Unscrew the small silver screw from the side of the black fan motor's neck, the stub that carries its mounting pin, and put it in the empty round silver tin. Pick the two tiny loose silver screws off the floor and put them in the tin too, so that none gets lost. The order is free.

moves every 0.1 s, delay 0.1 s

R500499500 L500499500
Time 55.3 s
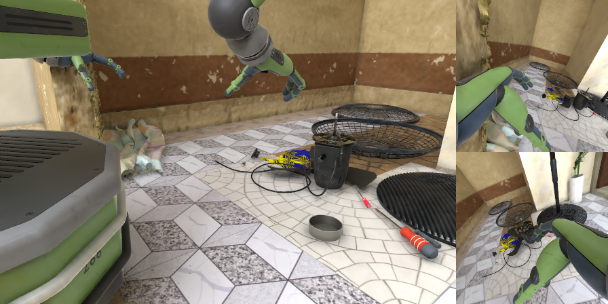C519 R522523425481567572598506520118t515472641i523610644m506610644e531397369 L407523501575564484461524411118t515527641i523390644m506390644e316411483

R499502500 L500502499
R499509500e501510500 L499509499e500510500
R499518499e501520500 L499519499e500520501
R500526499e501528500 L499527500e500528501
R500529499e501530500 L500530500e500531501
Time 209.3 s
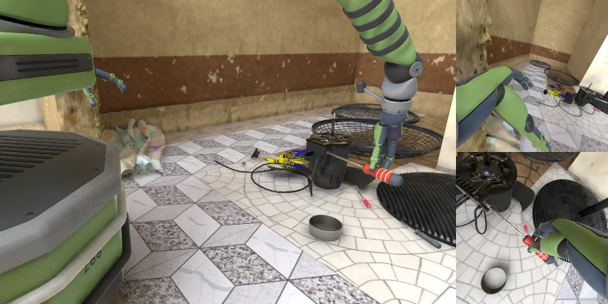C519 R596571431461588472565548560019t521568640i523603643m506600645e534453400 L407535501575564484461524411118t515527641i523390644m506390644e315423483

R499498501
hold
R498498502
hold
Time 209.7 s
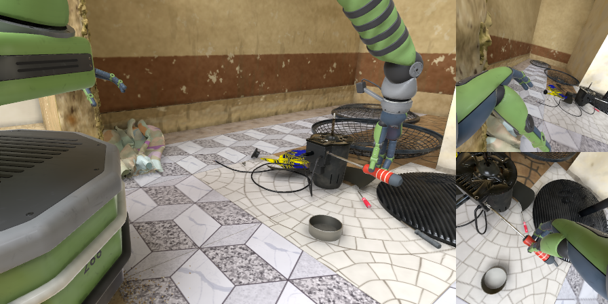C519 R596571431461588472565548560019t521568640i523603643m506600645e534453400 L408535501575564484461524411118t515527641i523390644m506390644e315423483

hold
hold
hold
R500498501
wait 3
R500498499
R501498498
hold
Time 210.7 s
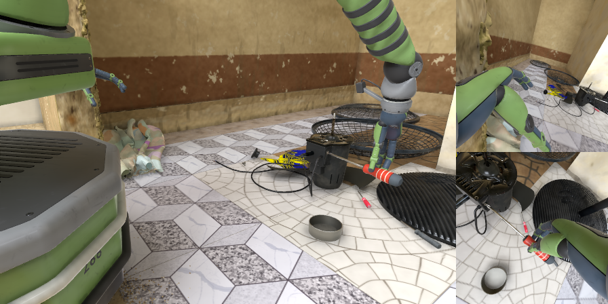C519 R596571431461588472565548559019t521568640i523603643m506600645e534453400 L408535501575564484461524411118t515527641i523390644m506390644e315423483

hold
R500499499
R499499501
hold
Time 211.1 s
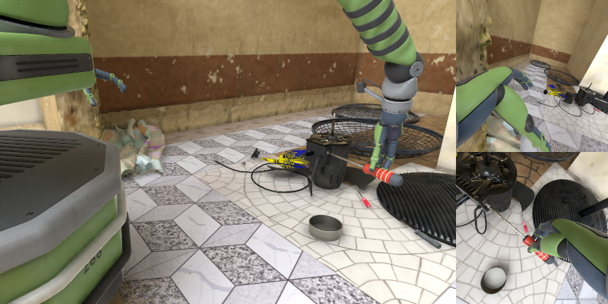C519 R596571431461588472565548560019t521568640i523603643m506600645e534453400 L407535501575564484461524411118t515527641i523390644m506390644e315423483

R499498502
hold
R499498501
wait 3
R500498499
R501498498
hold
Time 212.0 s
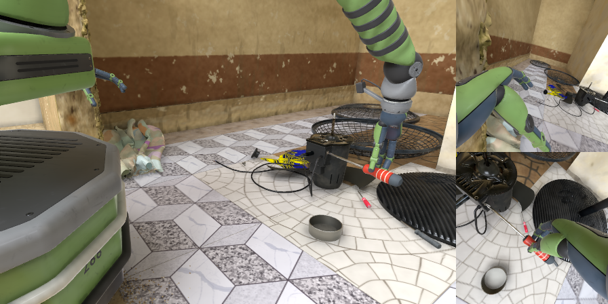C519 R596571431461588472565548559019t521568640i523603643m506600645e534453400 L408535501575564484461524411118t515527641i523390644m506390644e315423483

R501498498
R500498499
R499498500
R499498502
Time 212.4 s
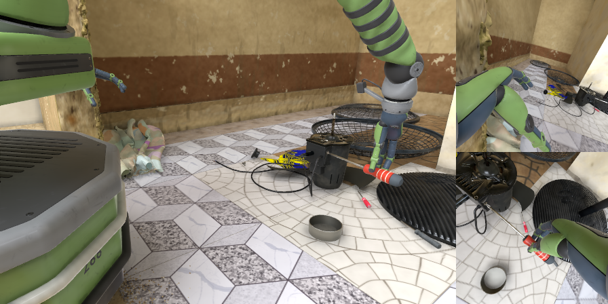C519 R596571431461588472565548560019t521568640i523603643m506600645e534453400 L407535501575564484461524411118t515527641i523390644m506390644e315423483

R499498502
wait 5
R500498499
R501498498
hold
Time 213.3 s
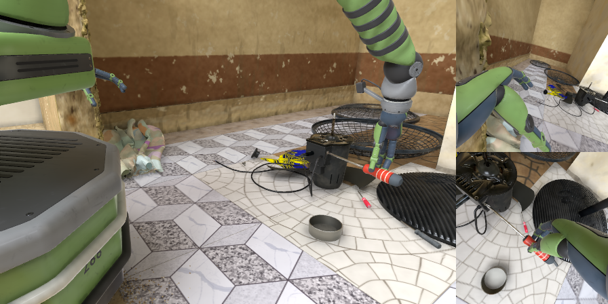C519 R596571431461588472565548559019t521568640i523603643m506600645e534453400 L408535501575564484461524411118t515527641i523390644m506390644e315423483

hold
R500499499
R499499501
hold
